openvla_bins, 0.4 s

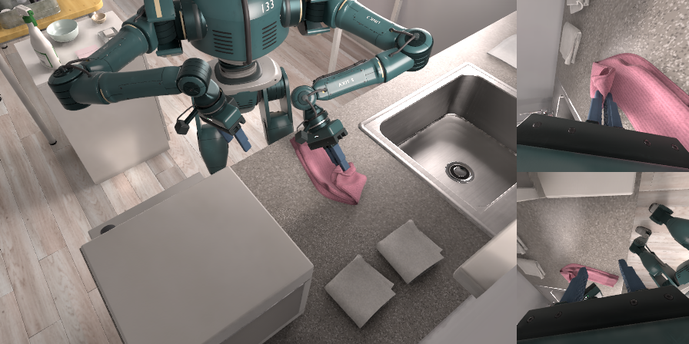R -52 -75 935, 37 56 74, -68 -38 62, 56. L 223 -16 1019, 52 84 16, -47 12 88, 5. Base. Camera 848, -2 -61 -79

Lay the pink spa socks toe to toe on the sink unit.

128 128 128 128 128 128 130 123 131 140 120 138 123 71 128 128 128
